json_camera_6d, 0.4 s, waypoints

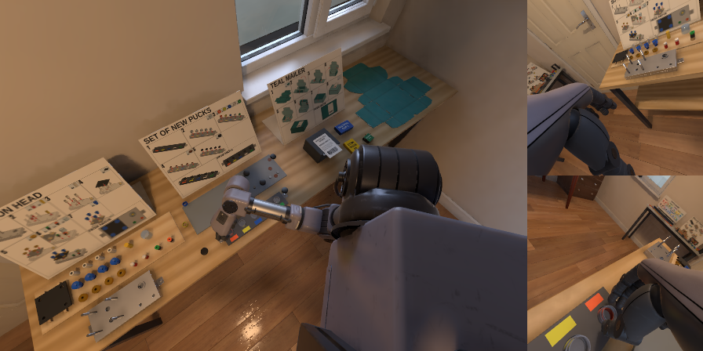R -133 216 818, 0 45 89, -57 74 -37, 25, tips 15 26 125, 22 66 125, 5 67 126, -11 41 63, -27 38 57. L -233 591 463, 0 45 89, 97 22 -11, 96, tips 15 12 123, 26 -105 124, 5 -106 125, -16 -106 122, -40 -102 103. Base. Camera 865, 0 -45 -89
{"right": {"position": [-0.133, 0.216, 0.818], "rotation": [0.824, 0.507, -0.253, -0.567, 0.737, -0.369], "gripper": 0.025, "thumb": [0.015, 0.026, 0.125], "index": [0.022, 0.066, 0.125], "middle": [0.005, 0.067, 0.126], "ring": [-0.011, 0.041, 0.063], "little": [-0.027, 0.038, 0.057]}, "left": {"position": [-0.233, 0.591, 0.463], "rotation": [0.250, -0.866, 0.432, 0.968, 0.224, -0.112], "gripper": 0.096, "thumb": [0.015, 0.012, 0.123], "index": [0.026, -0.105, 0.124], "middle": [0.005, -0.106, 0.125], "ring": [-0.016, -0.106, 0.122], "little": [-0.040, -0.102, 0.103]}, "base": [0.000, 0.000, 0.000]}

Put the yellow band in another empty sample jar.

{"right": {"position": [-0.133, 0.214, 0.814], "rotation": [0.824, 0.507, -0.253, -0.567, 0.737, -0.369], "gripper": 0.025, "thumb": [0.015, 0.026, 0.125], "index": [0.022, 0.067, 0.126], "middle": [0.005, 0.067, 0.126], "ring": [-0.011, 0.040, 0.066], "little": [-0.027, 0.037, 0.059]}, "left": {"position": [-0.233, 0.591, 0.463], "rotation": [0.250, -0.866, 0.432, 0.968, 0.224, -0.112], "gripper": 0.096, "thumb": [0.015, 0.012, 0.123], "index": [0.026, -0.105, 0.124], "middle": [0.005, -0.106, 0.125], "ring": [-0.016, -0.106, 0.122], "little": [-0.040, -0.102, 0.103]}, "base": [0.000, 0.000, 0.000]}
